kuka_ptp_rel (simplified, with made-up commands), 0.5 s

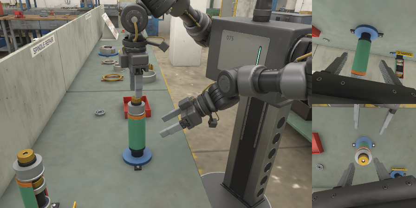R joints 122 -11 -122 55 -78 48 166, 594 -12 1076, 0 0 -100, 24 97 0, 50. L joints 100 29 -111 131 -34 -49 132, 521 46 957, 64 -51 -57, 63 78 0, 84. Torso joints 680. Base. Camera 909 569 1353, -50 -75 -44, -84 55 2

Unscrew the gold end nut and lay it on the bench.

R: PTP_REL {A1 -0.18, A2 0.07, A3 0.55, A4 -0.11, A5 -0.64, A6 -0.54, A7 1.49}
L: PTP_REL {A1 -0.03, A2 0.04, A3 0.01, A4 -0.02, A5 0.04, A6 0.03, A7 -0.07}
